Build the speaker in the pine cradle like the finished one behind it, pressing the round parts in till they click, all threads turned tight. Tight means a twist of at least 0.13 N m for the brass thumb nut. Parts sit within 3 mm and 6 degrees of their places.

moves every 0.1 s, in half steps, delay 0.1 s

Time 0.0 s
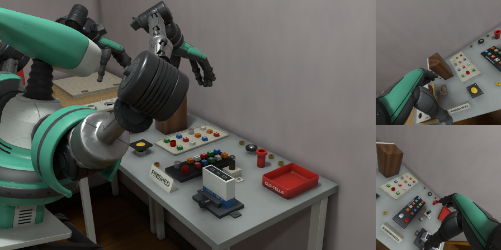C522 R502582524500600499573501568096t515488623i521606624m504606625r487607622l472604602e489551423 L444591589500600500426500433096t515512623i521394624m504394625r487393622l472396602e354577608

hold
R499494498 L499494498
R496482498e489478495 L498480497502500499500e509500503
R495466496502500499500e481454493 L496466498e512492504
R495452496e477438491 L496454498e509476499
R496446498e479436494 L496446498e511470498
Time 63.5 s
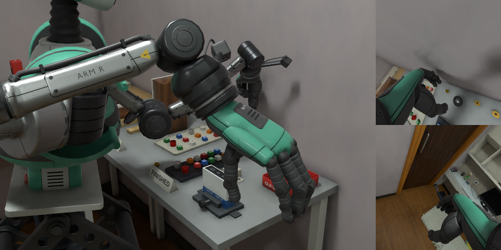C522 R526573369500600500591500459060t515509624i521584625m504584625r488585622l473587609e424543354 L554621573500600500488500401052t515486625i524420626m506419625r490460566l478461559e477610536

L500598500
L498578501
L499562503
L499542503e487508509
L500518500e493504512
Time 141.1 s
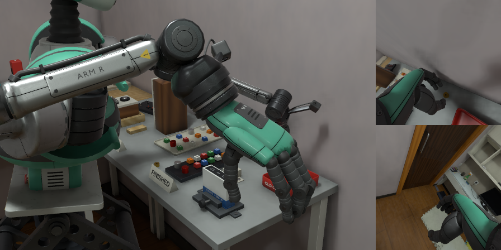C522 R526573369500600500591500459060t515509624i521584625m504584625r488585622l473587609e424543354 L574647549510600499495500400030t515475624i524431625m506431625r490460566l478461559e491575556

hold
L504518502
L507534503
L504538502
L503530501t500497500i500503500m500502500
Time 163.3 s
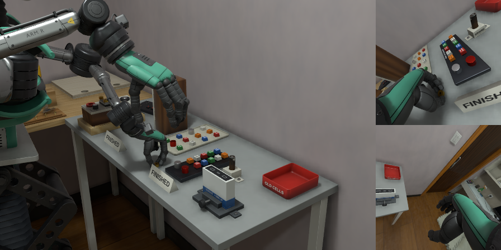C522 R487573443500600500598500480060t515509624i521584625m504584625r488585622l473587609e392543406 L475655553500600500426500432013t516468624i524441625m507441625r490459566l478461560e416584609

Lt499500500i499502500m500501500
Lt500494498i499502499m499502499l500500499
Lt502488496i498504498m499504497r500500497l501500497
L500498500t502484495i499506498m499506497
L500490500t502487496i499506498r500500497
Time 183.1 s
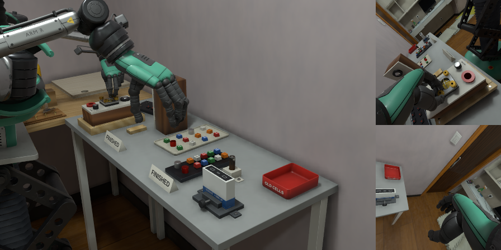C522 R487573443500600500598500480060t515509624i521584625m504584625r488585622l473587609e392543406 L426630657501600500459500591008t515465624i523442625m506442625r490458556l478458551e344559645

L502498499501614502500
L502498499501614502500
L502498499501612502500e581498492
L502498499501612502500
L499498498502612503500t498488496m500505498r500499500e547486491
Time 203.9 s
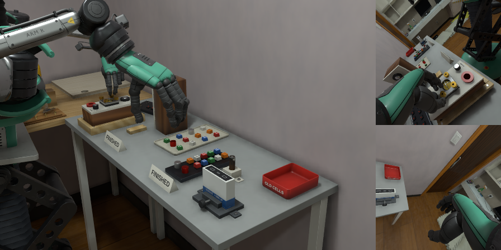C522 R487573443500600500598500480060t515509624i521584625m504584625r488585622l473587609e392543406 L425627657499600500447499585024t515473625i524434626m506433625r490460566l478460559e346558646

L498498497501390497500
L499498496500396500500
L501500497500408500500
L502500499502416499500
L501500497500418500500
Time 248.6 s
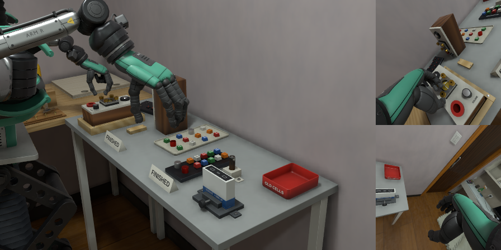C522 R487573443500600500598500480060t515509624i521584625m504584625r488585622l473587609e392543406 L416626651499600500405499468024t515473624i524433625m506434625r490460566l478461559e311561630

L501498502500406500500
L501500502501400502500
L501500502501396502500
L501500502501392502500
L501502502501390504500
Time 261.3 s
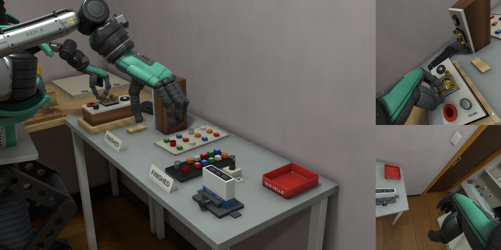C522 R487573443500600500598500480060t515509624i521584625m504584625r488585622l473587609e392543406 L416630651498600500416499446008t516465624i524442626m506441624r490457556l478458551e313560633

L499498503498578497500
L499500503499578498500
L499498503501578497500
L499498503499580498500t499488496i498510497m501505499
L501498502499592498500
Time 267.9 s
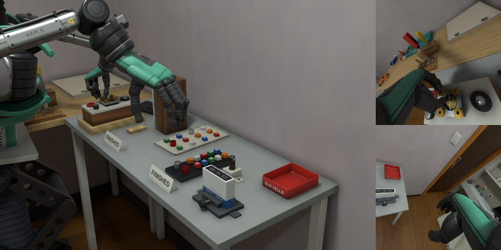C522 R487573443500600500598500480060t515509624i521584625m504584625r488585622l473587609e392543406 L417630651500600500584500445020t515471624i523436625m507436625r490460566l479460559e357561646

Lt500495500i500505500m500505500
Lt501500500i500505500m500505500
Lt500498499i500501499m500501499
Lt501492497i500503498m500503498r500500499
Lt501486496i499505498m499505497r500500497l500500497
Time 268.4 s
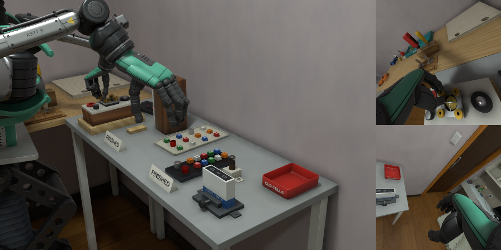C522 R487573443500600500598500480060t515509624i521584625m504584625r488585622l473587609e392543406 L417630651500600500584500445012t515468625i524441626m507441626r490460566l479460559e356561646

Lt502484495i499507498m499507497
Lr500500497
Li499507498r500500497l501499498
Lr500500497l501499498
Lr500500497l501499498
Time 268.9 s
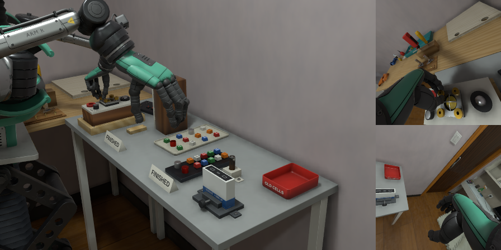C522 R487573443500600500598500480060t515509624i521584625m504584625r488585622l473587609e392543406 L417630651500600500584500445009t515466624i524441625m506442625r490460562l479460556e357561646

L500498500500506500500r500500497l500500498
L498498501500544500500e478490500
L497500499500586500500r500499497l500500498
L497498499500608500500
L497498499499612498500
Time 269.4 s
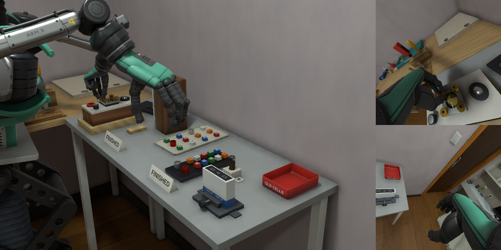C522 R488573443500600500598500480060t515509624i521584625m504584625r488585622l473587609e392543406 L417630651500600500562500422008t516465624i524442625m506442625r490460559l479460553e351560646

L497500499499612498500t498487496i498507497m500505498r499499499l500499499
L499500498501612497500
L499498498501612497500
L499498498499610498500r500498499e401498449
L500498500499602498500
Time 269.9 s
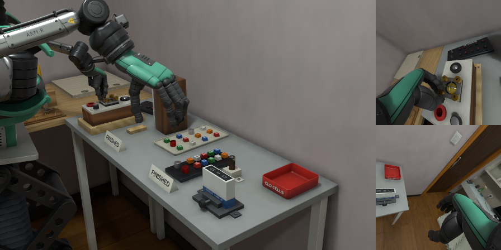C522 R487573443500600500598500480060t515509624i521584625m504584625r488585622l473587609e392543406 L416630651500600499465499406008t516465624i524441625m506442625r490459557l478458551e324560639

L500500500499596498500
L500498500501588497500
L499498498501580497500
L500498500499576498500e493500497
L500498500499576498500
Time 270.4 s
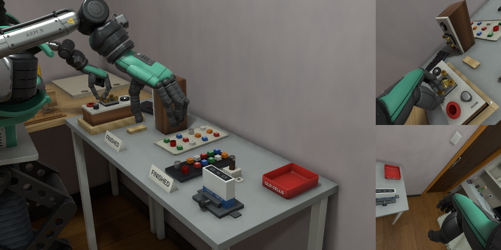C522 R487573443500600500598500480060t515509624i521584625m504584625r488585622l473587609e392543406 L416630651499600500406499465008t516464624i524441625m506441625r490457556l478458551e312558631

L500498500499576498500t498488496
L500500500499578498500
L502498499499588498500
L502498499499600498500
L502498499501610497500
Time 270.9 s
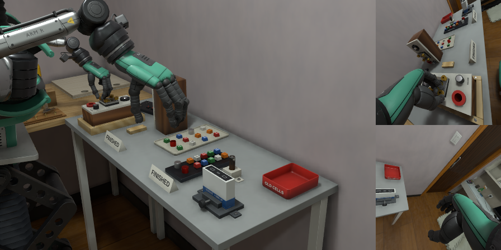C522 R487573443500600500598500480060t515509624i521584625m504584625r488585622l473587609e392543406 L416630651499600500406499535008t515465624i524441625m506441625r490457556l478458551e318559636

L502498499501612497500
L502498499500612500500
L502498499500612500500e600498527
L502498499500614500500
L500498500503614501500
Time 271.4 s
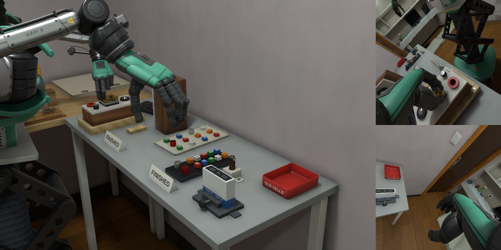C522 R487573444500600500598500480060t515509624i521584625m504584625r488585622l473587609e392543406 L416630651501600500480501598008t515465624i523442625m506442625r490457556l478458551e341560645

L499500498503612501500
L499500498501612502500t499488496e568492500
L499498498501584502500t499494498i500503499m500503499
L499498498501540502500t500499500i500499500m500499500
Lt500501500i500499500m500499500
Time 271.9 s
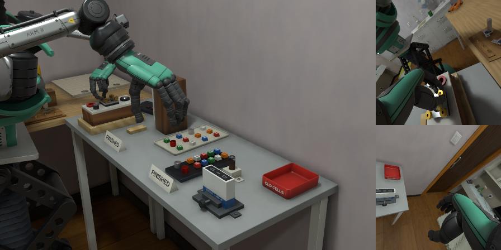C522 R488573443500600500598500480060t515509624i521584625m504584625r488585622l473587609e392542406 L417630651501600499569500572009t515465624i524442625m506442625r490457556l478458551e360559646

L498500501503502501500t500501500i500498500m500498500
Lt500501500i500498500m500497500
L500500500t500503500i500496500m500496500
Lt500506500i500495501m500493500r500500503l500501503
Lt500505500m500495500r500501504
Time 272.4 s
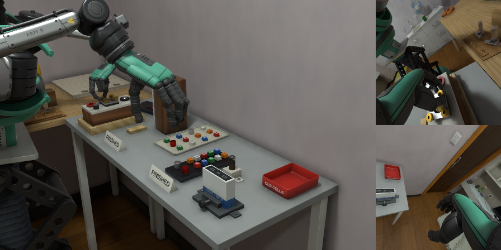C522 R487573443500600500598500480060t515509624i521584625m504584625r488585622l473587609e392542406 L416630651500600500573500569015t515468625i524439625m506438625r490457556l478458551e360559646

L500496500t500503500i500497500r500502507l501503504
L500484500m501500500l501501505
L500476500500490500500r500500503
L497482499500450500500r500500502
L497494499500410500500r500500502l500500502
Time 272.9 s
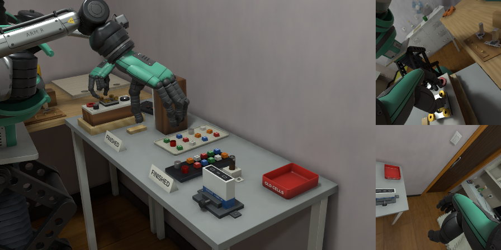C522 R488573443500600500598500480060t515509624i521584625m504584625r488585622l473587609e392542406 L417627651500600501571499571024t515473625i524434625m506434625r490459563l479461558e359558646

L497500502498392501500
L498500501497388499500
L497498499499386498500r500501501
L499498498500386500500
L499498498500388500500
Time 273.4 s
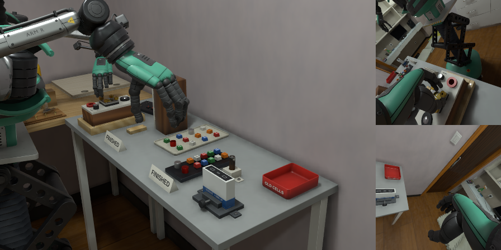C522 R487573444500600500598500480060t515509624i521584625m504584625r488585622l473587609e392542406 L416627651500600500485500599024t515473625i524434625m507434625r490459565l479461559e342560645

L499500498500388500500
Re500502500 L499500498500388500500e405502458
L499498498501390497500
L501498497501400497500
L498500497500410500500
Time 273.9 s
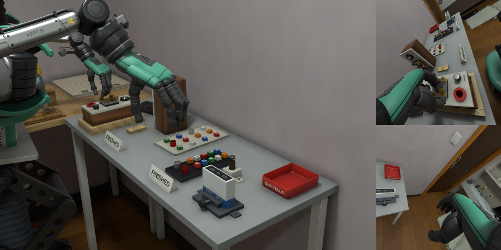C522 R487573443500600500598500480060t515509624i521584625m504584625r488585622l473587609e392543406 L416627652499600500408499539024t515473625i524434625m507434625r490460566l479461560e318560635

L501500497500416500500
L501500497500420500500
L502498499500422500500e488504493
L502498499502420499500
L503498501502412499500
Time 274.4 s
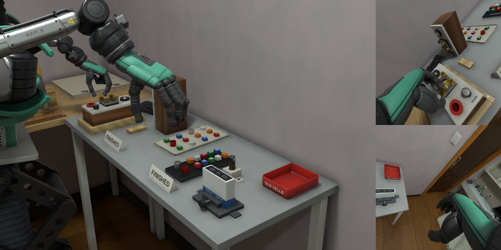C522 R487573443500600500598500480060t515509624i521584625m504584625r488585622l473587609e392543406 L415627651499600499407499464024t515473625i524434625m507434625r490460566l479461560e311558630

L503498501500406500500
L503500501501398502500
L503502501501390502500
L501502502501388502500
L501500502499388503500e618498544
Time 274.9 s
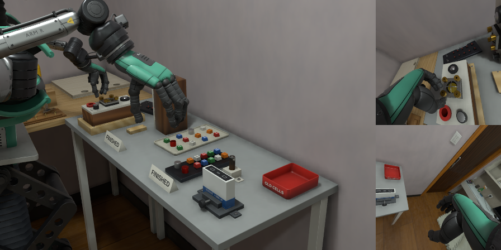C522 R487573443500600500598500480060t515509624i521584625m504584625r488585622l473587609e392543406 L416626650501600499468500405024t515473625i524434625m507434625r490460566l479461560e323560639

L501500502501388504500
L501498502501388504500
L502500499498388504500
L502500499499398503500
L502500499499436503500
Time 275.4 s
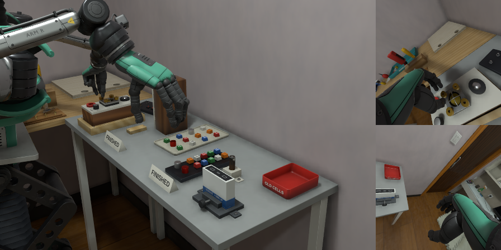C522 R488573443500600500598500480060t515509624i521584625m504584625r488585622l473587609e392543406 L417626651502600500565499424024t515473625i524434625m507434625r490460566l479461560e350560646

hold
hold
hold
hold
L500506500
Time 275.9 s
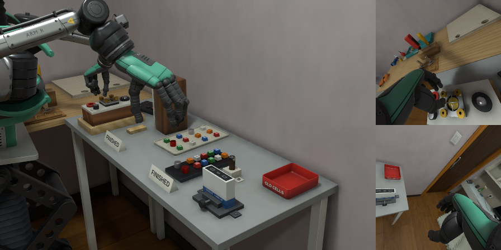C522 R487573443500600500598500480060t515509624i521584625m504584625r488585622l473587609e392543406 L417627650500600500583500445024t515473625i524434625m507434625r490460566l479461560e356561646

L500512500
L500516500
L500514500
L500510500
hold
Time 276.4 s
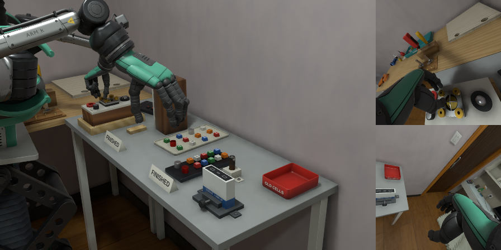C522 R487573443500600500598500480060t515509624i521584625m504584625r488585622l473587609e392543406 L417630650500600500583500445024t515473625i524434625m507434625r490460566l479461560e356562646

L500500500
Lt500496500i500502500m500503500
Lt500494500i500504500m500505500
L498500501m500505500
Lt500494500i500504500m500505500
Lt500495500i500504500m500505500
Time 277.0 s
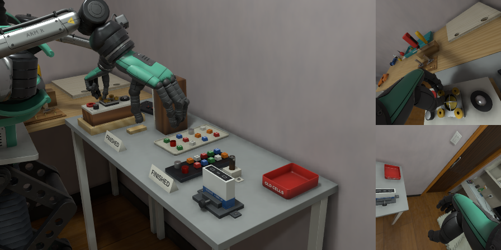C522 R487573443500600500598500480060t515509624i521584625m504584625r488585622l473587609e392543406 L417630650500600500583500445015t515468625i524437625m507439625r490460566l479461560e356562646

Lt500500499i500504500m500505500
Li500504500m500501499
Lt501494499i500501500m500502499
Lt501488497i499502499m499504498r500500498l500500499
Lt502483495i499504498m499506497r500500497l501500497
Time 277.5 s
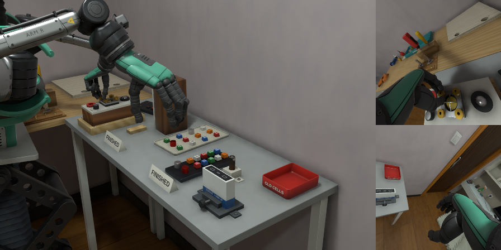C522 R487573443500600500598500480060t515509624i521584625m504584625r488585622l473587609e392543406 L416630651500600500583500445012t515468625i524441626m507441625r490460566l479461559e356562646

Lt501487497m499506498
Lr500500497
Lr500500497l501500498
Ll500500498
L498500501500506500500r500500497l500500498
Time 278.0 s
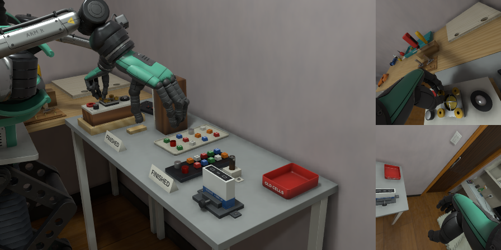C522 R487573443500600500598500480060t515509624i521584625m504584625r488585622l473587609e392543406 L417630650500600500583500445010t514466625i524440625m506442626r490460561l479461556e356562646

L498500501500544500500l500500498
L497500499500586500500r500499497l500499498
L497500499500608500500t501487496l500499498
L496500501500612500500t500485495i499505498m500506497l500499498
L497500499499612498500t499484494i499506498r499499498
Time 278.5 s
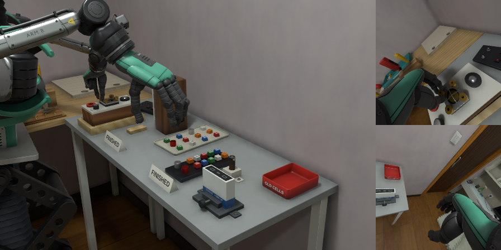C522 R488573443500600500598500480060t515509624i521584625m504584625r488585622l473587609e392543406 L416630650500600500535500406009t516465625i524441625m506443625r490459558l479460553e346561646

L498500501499612498500l500499499
L498500501499612498500r500499499l500499499
Re500500500 L500500500501612497500e399494450
L500500500501604497500t498486495r500498499
L499500498499596498500
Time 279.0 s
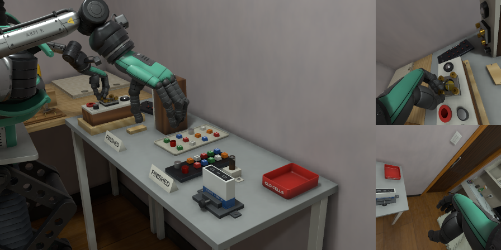C522 R487573443500600500598500480060t515509624i521584625m504584625r488585622l473587609e392543406 L416630651499600500439499421008t516464624i524440625m506442625r490458556l478458551e319559636

L500500500499588498500
L500498500499580498500
L500498500499576498500
L500500500499576498500t498487496i498507498m500508497
L500500500499576498500
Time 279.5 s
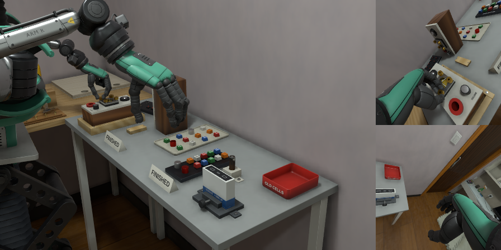C522 R487573443500600500598500480060t515509624i521584625m504584625r488585622l473587609e392543406 L415630651499600500401499485008t516464624i524440625m506441625r490457556l478458551e312557632

L502498499499578498500
L502498499499588498500
L502500499499600498500
L501500497501610497500
L499498498501612497500
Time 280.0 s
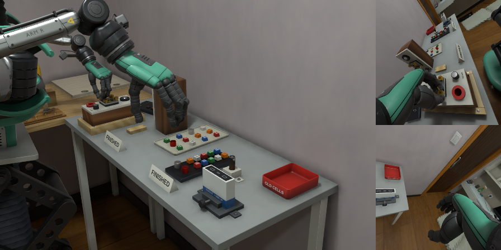C522 R487573443500600500598500480060t515509624i521584625m504584625r488585622l473587609e392543406 L416630651499600500421499561008t515465625i523441625m506442626r490457556l478458551e322559638

L500498500500612500500
L502500499500612500500t499488496i499505498m500507497e600502527
L499500498500612500500t499487495m500507496
L499498498501612502500t499485495i499505498
L499500498501612502500
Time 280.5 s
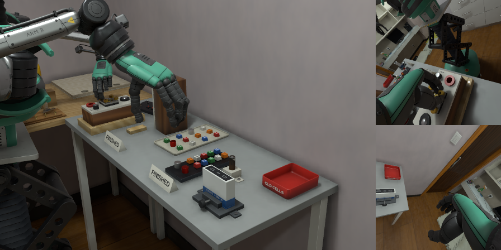C522 R488573444500600500598500480060t515509624i521584625m504584625r488585622l473587609e392542406 L416630651501600500512500599008t514465625i523441625m506442625r490457556l478458551e346560646

L500500500503612501500t499486495m500506497e566496502
L500498500503584501500t499493498i500502499m500503499
L499498498501540502500t500501500i499500500m500500501
L497500499i500499500m500499500
L498500501500502500500t500502500i500498500m500498500
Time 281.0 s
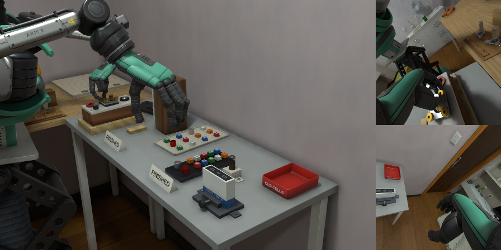C522 R488573443500600500598500480060t515509624i521584625m504584625r488585622l473587609e392542406 L416630651500600500573500569011t515467625i523440625m505442626r490457556l478458551e360560646

Lt500502500i500498500m500497500
Lt500503500i500497500m500497500
Lt500506499i500495500m500493499r500501502l500501501
Lt500504499m500495499r500502506l501502505
L500496500m501496500r500502504l500501504
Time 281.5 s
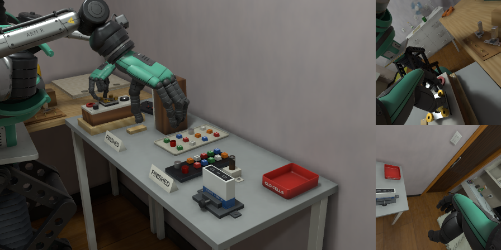C522 R487573443500600500598500480060t515509624i521584625m504584625r488585622l473587609e392542406 L416630651500600500573500568021t514471624i523436625m506436625r490458557l478459551e360560646

L499484498r500501507l500501503
L499476498500486500500r500501505l501502503
L500482500500446500500r500501505l501502503
L499494503501408502500r500500502
L497500502500390500500i500500501r500500501
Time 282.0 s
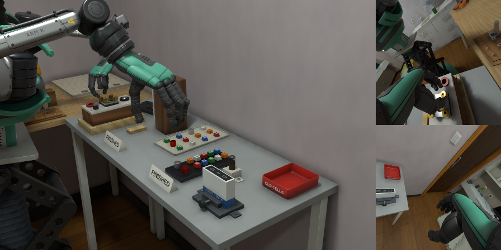C522 R488573443500600500598500480060t515509624i521584625m504584625r488585622l473587609e392542406 L416627651500600500553500585024t514473624i524434625m506433625r490460565l479462558e357560646

L496500501500388500500l500499501
L497498499500388500500
L499498498500388500500
L499498498499386498500l500500501
L499498498499386498500
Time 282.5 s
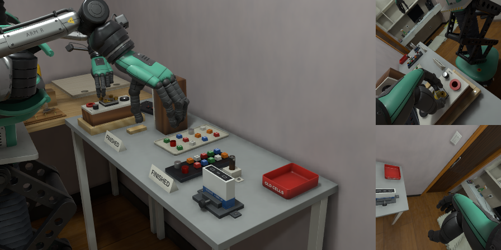C522 R487573443500600500598500480060t515509624i521584625m504584625r488585622l473587609e392542406 L416627651499600500455499589024t514473624i524434626m506433625r490460566l479461559e336560644

Re500502500 L497500499500388500500e406496457
L499500498502392499500
L501498497502402499500
L501498497500414500500
L501498497502420499500
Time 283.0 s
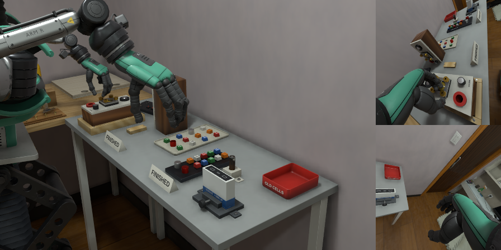C522 R487573443500600500598500480060t515509624i521584625m504584625r488585622l473587609e392543406 L415627651499600500401499514024t514473624i524434626m506433625r490460566l478461559e315558634

L501500497502422499500e477498484
L501500497500422500500
L502500499500420500500
L503498501500414500500
L503498501502410499500
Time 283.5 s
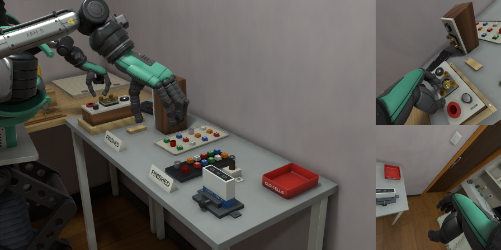C522 R487573443500600500598500480060t515509624i521584625m504584625r488585622l473587609e392543406 L415627650499600499416499445024t514473624i524434626m506433625r490460566l478461559e311557631

L502498503502400499500
L501500502501392502500
L503502501499388503500
L503502501499388503500e617508545
L501500502501388504500
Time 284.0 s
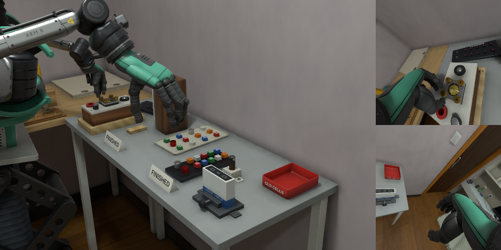C522 R487573443500600500598500480060t515509624i521584625m504584625r488585622l473587609e392543406 L416627650501600499496499400024t514473624i524434626m506433625r490460566l478461559e328560641

L501498502501388504500
L500500500499386503500
L502500499499394503500e577506507
L502500499499434503500
L500498500499476503500
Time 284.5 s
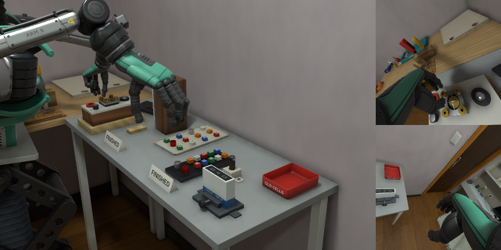C522 R488573443500600500598500480060t515509624i521584625m504584625r488585622l473587609e392543406 L416627650501600500580500441024t514473624i524434626m506433625r490460566l478461559e353562646

L499498498
hold
hold
hold
L500508500
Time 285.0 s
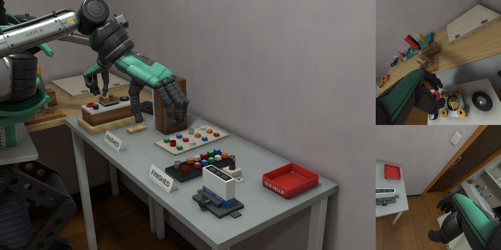C522 R487573443500600500598500480060t515509624i521584625m504584625r488585622l473587609e392543406 L416627650500600500583500444024t514473624i524434626m506433625r490460566l478461559e355562646

L502514499
L503516501
L501516502
hold
hold
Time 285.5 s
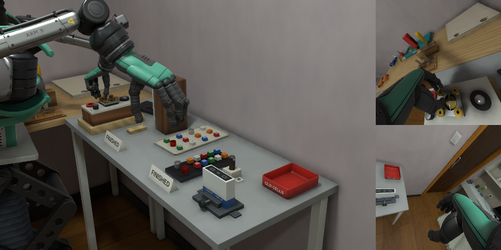C522 R487573443500600500598500480060t515509624i521584625m504584625r488585622l473587609e392543406 L417630650500600500583500444024t514473624i524434626m506433625r490460566l478461559e356563646

Lt501499501i500504500m500503500
Lt501497501i500506500m500505500
L497500499t501496501i500507500m500505500
Lt501495500i500507500m500505500
L498502501t500494500i500502500m500505500
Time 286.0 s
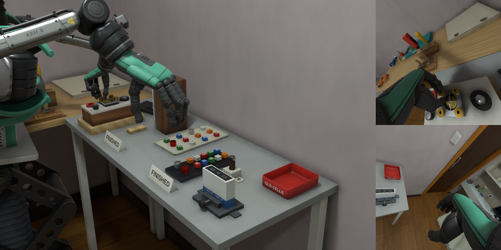C522 R487573443500600500598500480060t515509624i521584625m504584625r488585622l473587609e392543406 L416630650500600500583500444016t515470625i524440626m506438625r490460566l478461559e356563646

Lt500494500i500501499m500505500
Lt500499500m500506500
Lt501495498i499506499m500502499
Lt501490496i499509498m499504497r500500498l501499498
Lt501485495i498510497m499506496r500500497
